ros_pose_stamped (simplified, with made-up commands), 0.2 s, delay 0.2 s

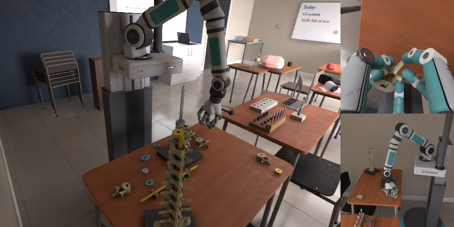R 363 254 52, -20 3 -98, -44 -90 6, 29, tips 0 -21 143, 25 -8 146, 10 13 142, -14 26 146, -27 -13 146. Base. Camera 1011 -488 574, -72 54 -44, 58 81 5
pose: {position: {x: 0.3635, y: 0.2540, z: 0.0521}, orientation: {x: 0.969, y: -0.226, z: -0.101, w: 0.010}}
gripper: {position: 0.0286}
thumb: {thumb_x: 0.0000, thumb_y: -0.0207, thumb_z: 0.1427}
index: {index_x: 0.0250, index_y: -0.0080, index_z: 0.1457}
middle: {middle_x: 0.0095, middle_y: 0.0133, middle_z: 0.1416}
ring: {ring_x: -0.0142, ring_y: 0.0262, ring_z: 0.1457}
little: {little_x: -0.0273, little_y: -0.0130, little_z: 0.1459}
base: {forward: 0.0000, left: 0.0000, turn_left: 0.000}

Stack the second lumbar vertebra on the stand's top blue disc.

pose: {position: {x: 0.3634, y: 0.2542, z: 0.0662}, orientation: {x: 0.969, y: -0.226, z: -0.102, w: 0.011}}
gripper: {position: 0.0141}
index: {index_x: 0.0159, index_y: -0.0051, index_z: 0.1419}
middle: {middle_x: 0.0088, middle_y: 0.0128, middle_z: 0.1416}
ring: {ring_x: -0.0106, ring_y: 0.0150, ring_z: 0.1416}
little: {little_x: -0.0176, little_y: -0.0061, little_z: 0.1418}
base: {forward: 0.0001, left: 0.0000, turn_left: 0.000}
